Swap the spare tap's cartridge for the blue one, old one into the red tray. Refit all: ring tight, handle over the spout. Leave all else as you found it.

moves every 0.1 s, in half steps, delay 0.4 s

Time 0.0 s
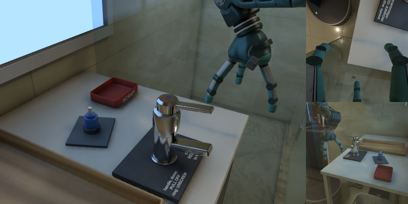C530 R558582403500600500428500569148t500416653i573542653m427542653e573502359

hold
R492498503500494504500t500506500i495497500m505497500
R478494506502486512500t500512500i490494500m510494500
R461486509505474519500t500511500i490494500m510494500
R443476511506462527500t500509500i491495500m509495500
R433468508508450532500t500506500i491495500m509495500
R428462506510444533500t500505500i491495500m509495500
R429458498509440530500t500505500i491495500m509495500
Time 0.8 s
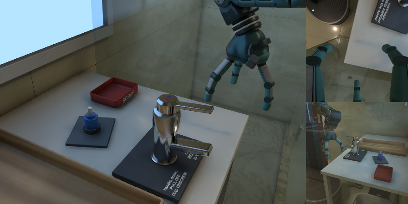C530 R554581404494600501423495564134t500424653i565538653m435538653e572502359

R431456492511438526500t500507500i491495500m509495500
R436458486511438524500t500508500i491495500m509495500
R441460481512438523500t500508500i490494500m510494500
R446462475512436518500t500508500i490494500m510494500
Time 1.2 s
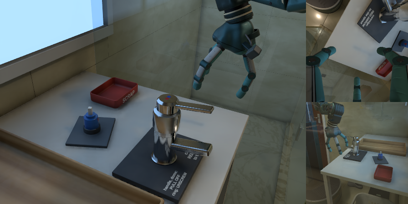C530 R539574405472596500409473531113t500433653i555532653m445532653e572507354

R452466471513434514500t500508500i490494500m510494500
R456472466515434511500t500508500i495497500m505497500
R461474464516434509500t500508500i495497500m505497500
R466478462515434506500t500511500i496498500m504498500
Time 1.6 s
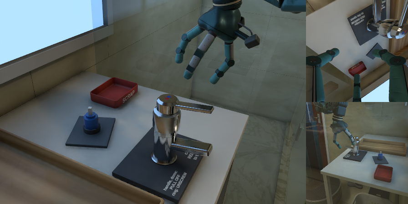C530 R525564402458590491411457485090t500442653i544526653m456526653e570510349

R472482460515434504500t500506499i491495498m509495498
R474486459518436503500t500522494i471483488m529483488
R477490457519436502500t500503500i501500500m499500500
R483492458520436498500t500500501i507504502m493504502
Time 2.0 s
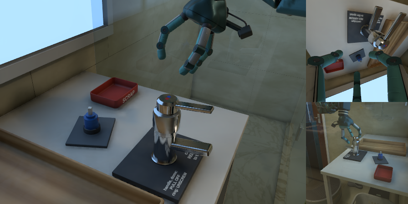C530 R516558394458589480433455440072t500452653i537521653m463521653e568513345

R488494458521436496500
R489494459522436494500
R491496459523436492500
R492494462525436491500
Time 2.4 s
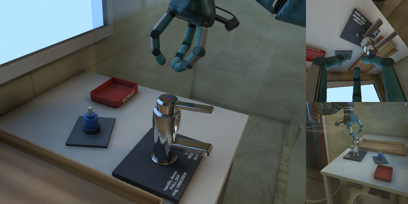C530 R511556385469591474471465411041t500466651i523513649m477513649e567516339

R495494461525438491500
R496492463525442491500
R499490467525446491500
R500490474521458492500
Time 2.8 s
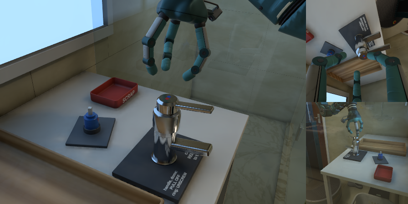C530 R510555376485597479515481403061t500461653i533519652m467519652e566520331

R499490482516470494500
R499494491508482497500
R499498497
hold
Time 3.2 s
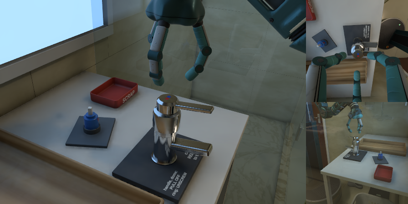C530 R509553369498600495553497415061t500461653i533519652m466519652e568524324

hold
hold
hold
R501500498
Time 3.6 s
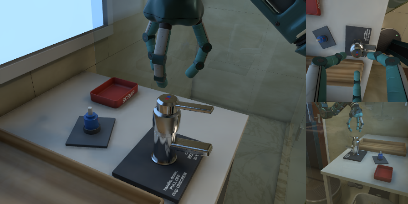C530 R509552367500600500562500422061t500461653i533519652m466519652e568525321

R502500494 B502500499
R505500493 B504500499
R507500494 B505500498
R506502492 B506500497
R507502488 B507500497
R508500486500498500500 B508500497
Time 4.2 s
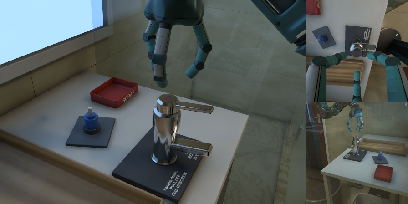C530 R509551367500600500562500421061t500461653i533519652m466519652e568525321

R510498482 B509500496
R513500480 B510500495
R513500480 B511500495
R511500479500498500500 B512500495
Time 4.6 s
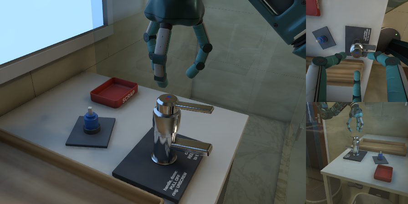C530 R510552368500600500561500421061t500461653i533519652m466519652e568527322

R513500475 B513500495
R514500473500498500500 B514500494
R515502470498498499500 B515500494
R515500470498498499500 B516500494
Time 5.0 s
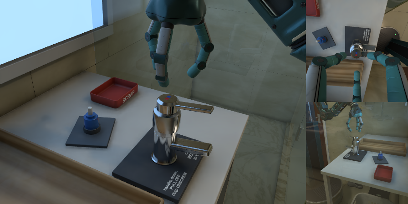C530 R510551368500600500561500421061t500461653i533519652m466519652e568528323

R515500470500498500500 B516500494
R515500470500496500500 B516500493
R516502468 B517500493
R517500466500498500500 B517500493
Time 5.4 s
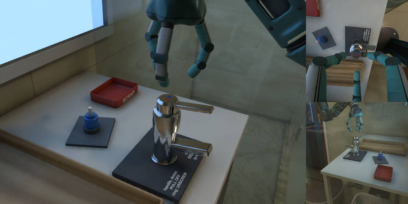C530 R510552368500600500561500421061t500461653i533519652m466519652e568530324

R517500466500498500500 B517500493
R517500466 B517500493
R517500466498496499500 B517500493
R517500466 B517500493
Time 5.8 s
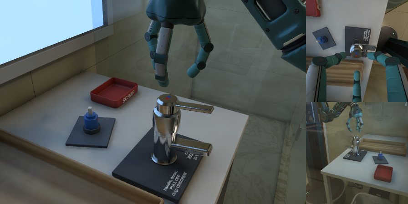C530 R510552368500600500561500421061t500461653i533519652m466519652e567532326

R517500466 B517500493
R516500468500498500500 B517500493
R514500467500496500500 B516500493
R514500467 B516500494
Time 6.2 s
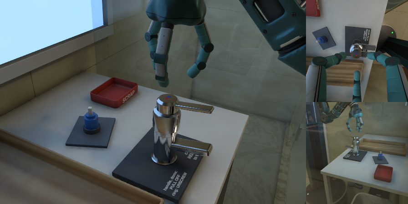C530 R510552368500600500561500421061t500461653i533519652m466519652e567534328

R513500469500498500500 B515500494
R514500471501496498500 B514500494
R512500472 B513500494
R512500472498498499500 B513500495
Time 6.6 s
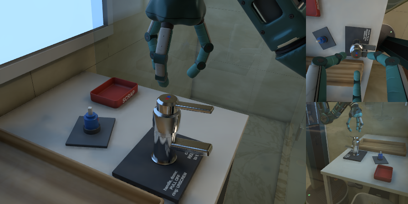C530 R510552368499600500561500421061t500461653i533519652m466519652e567535331

R510500476 B512500495
R509500478500498500500 B511500496
R509500480 B510500496
R508500482500498500500 B509500497
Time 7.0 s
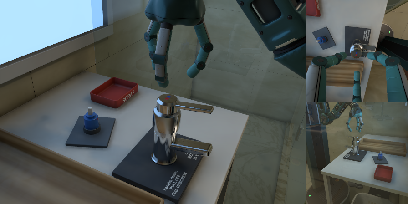C530 R510552368500600501561500421061t500461653i533519652m466519652e568536333

R507500483 B507500497
R506500485500498500500 B506500498
R505500489 B505500498
R503500493 B504500499
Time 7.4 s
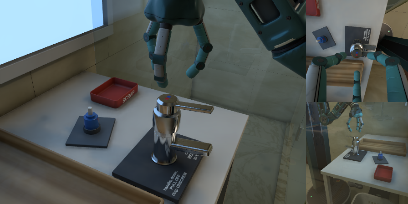C530 R510552368500600500561500421061t500461653i533519652m466519652e568536335

R502500494 B502500499
hold
R500500496500498500500
hold
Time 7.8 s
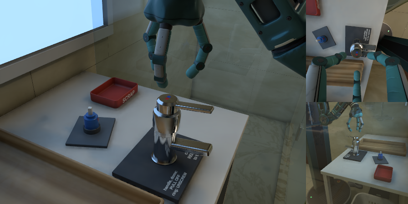C530 R509552367500600500561500421061t500461653i533519652m466519652e568536337

hold
hold
R499518502500494500500
R499540502500488500500
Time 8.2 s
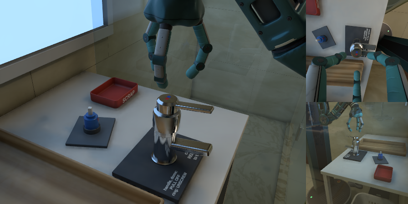C530 R509552367500600500562500421061t500461653i533519652m466519652e568536337

R502560501500484500500
R502568501500482500500
R502558501499486502500
R500540500499492502500
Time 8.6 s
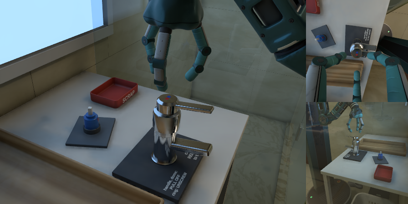C530 R509554367500600500564500423061t500461653i533519652m466519652e570536337

R500520500
R500506500500498500500
R500502500
hold
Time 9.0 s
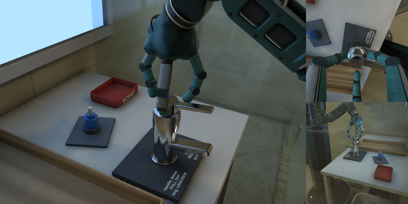C530 R510567367500600500572500431061t500461653i534519652m466519652e578536334

hold
hold
Rt500505500i496498500m504498500
hold
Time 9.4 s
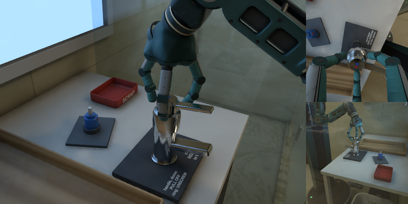C530 R509569367500600500573500432061t500461653i534519652m466519652e579536333

Rt500505500i496498500m504498500
Rt500505500i496498500m504498500
Rt500505500i496498500m504498500
Rt500505500i496498500m504498500
Rt500505500i496498500m504498500
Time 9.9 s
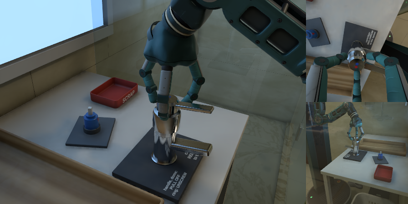C530 R509569367500600500573500432054t500465652i531518652m469518652e579536333

Rt500501500i496498500m504498500
Ri496498500m504498500
Rt500499500i500500499m504498500
Ri501500500m504498500
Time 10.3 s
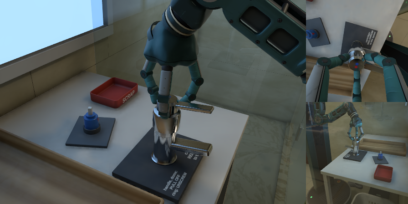C530 R510569367500600500573500432045t500470653i527516652m473516652e579536333

Rm504498500
Rt500509497i490494496m509495496
Rt500526488i470483483m528484482
Rt500535481i460477471m538478469
Rt500535480i460477469m540477466
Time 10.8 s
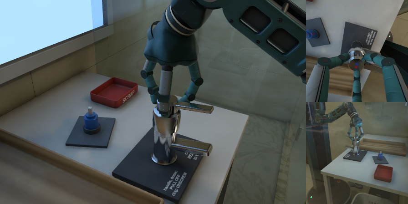C530 R510569367500600500573500432040t500470653i526515653m478513653e579536333

R499494502t500538477i457475465m543475461
R499486502t500541473i454474459m546474455
R501474503502500501500t500543471i453473456m547473451
R503464503m546473452
R512466512500508500500t500541474i455474460m544474458
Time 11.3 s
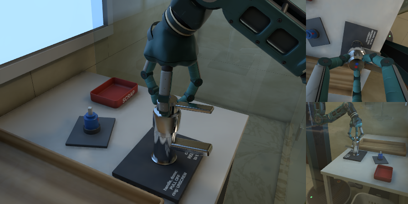C530 R510569367500600499573500432035t500472652i523513651m480512652e579536333

R527472524500518500500t500536479i459476468m539477466
R539484536501528498500i460477469m539477467
R547498542501532498500t500539475i456475462m542475460
R552508546500536500500t500543471i453473456m545473454
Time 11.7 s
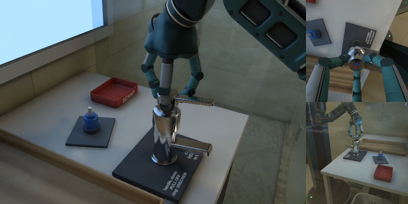C530 R510564367500600500573500431034t500472652i523513651m481511651e578536334

R552514546500536500500
R552520546501536498500
R550524545501536498500
R549526547503538499500
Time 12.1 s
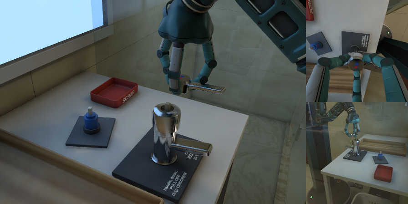C530 R517561374500600500559500419034t500472652i523513651m481511651e578536333

R548528545502536501500
R550532545500536500500
R550540545501536498500
R546554544501534498500
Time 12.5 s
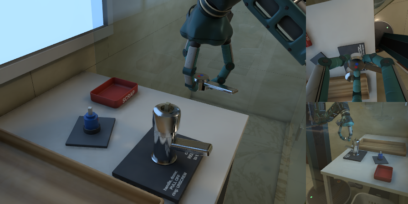C530 R528565384500600500535500406034t500472652i523513651m481511651e580536329

R542572540501532498500
R532586531503526499500
R519596517502514501500
R510592507500506500500
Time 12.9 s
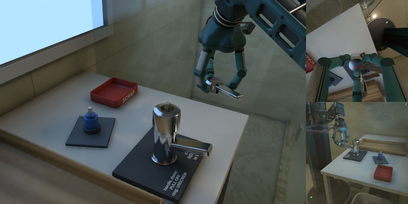C530 R539572394499600500508500400034t500472652i523513651m481511651e579536327

R504574502i454473457m544473455
R499554502503500499500i454473457m544473455
R498536499i454473457m544473455
R498520499i454473457m544473455
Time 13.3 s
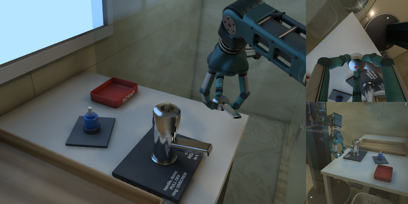C530 R546590401499600500490500400034t500473652i523513651m481511651e578536327

R498508499i454472457m544473455
Rm544473455
Ri454472457m544473454
Ri454472457m544472454
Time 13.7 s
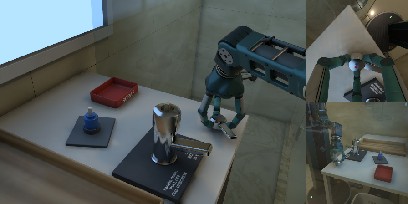C530 R546603401500600500489500401034t500473652i523513651m481511651e577536327

Rt500524489i472483483m527483482
Rt500500501i499500500m501500500
Rt500499500i501500500m499500500
Rt500499500
Rt500499499i501500499m499500499
Rt500498500i501501500m499501500
Rt500491500i508504500m489507500
Rt500483500i515508501m481511500
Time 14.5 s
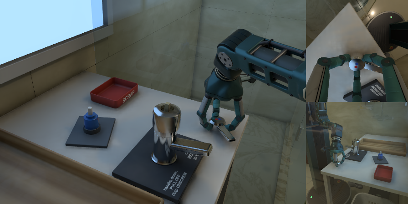C530 R546604401500600501489501401038t500471652i524514652m479512652e577536327

Rt500481500i517510501m478513500
Rt500489500i515509500m482511499
Rt500500501i512507500m491505500
Rt500505500m502499501
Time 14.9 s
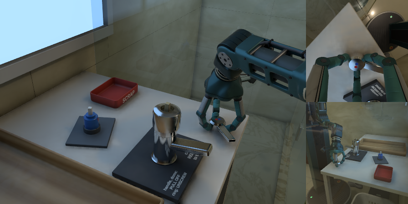C530 R546604401500600500489500401043t500467652i526515651m477513652e577536327

Rm506497501
Rt500506499i496498500m508495500
Rt500524493i466481491m531482491
R502502501t500541483i447469473m548472474
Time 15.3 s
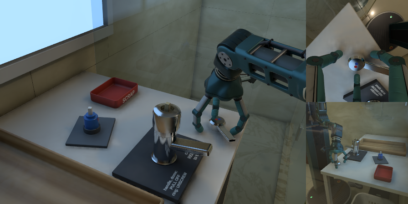C530 R546604401500600500489500401083t500451652i542524652m455526651e577536328

Rt500494501i500500501m496502501
Rt500481505i516509506m482511506
Rt500478505i520511506m478513506
Rt500490502i512507503m488507503
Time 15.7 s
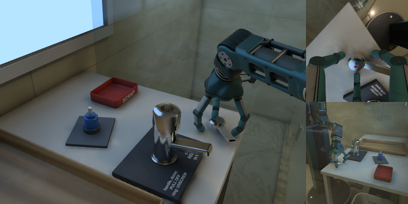C530 R546604401500600500489500401065t500462651i538522651m466520651e577536327

Rt500499500i508505501m494504501
Rt500503499
hold
Rm499501500
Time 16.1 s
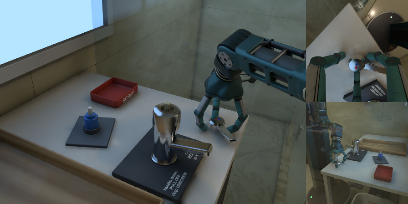C530 R546604402500600501489501401067t500456652i535520652m464521652e577536327

Rt500501500
Ri502501500
R501492498i501501500m499500500
R501474498i501500500m500500501
R498446499i498499500m502499500
R498420499i497498500
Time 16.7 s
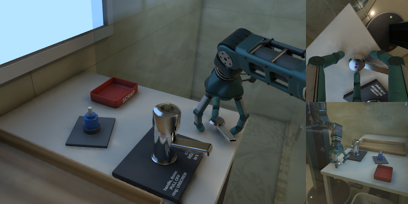C530 R546604401500600500489500401075t500456652i541523653m460523653e577536328

R492404492
R480398481500498500500
R464406467498496499500
R449418456498494499500
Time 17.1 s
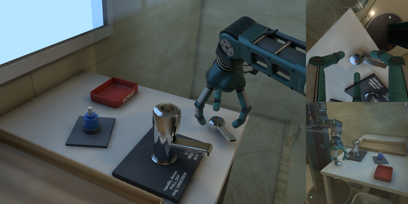C530 R546596401500600501489501401075t500456652i541524653m460523653e578536327

R437434445498492499500
R427446436497492501500
R423456432499492502500
R421464429500492500500
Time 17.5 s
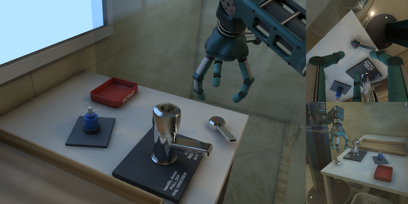C530 R541575396500600501491501400073t500456652i539522653m461522653e578536328

R423472430498492499500
R424482435497492501500
R435496444497492501500
R456506461
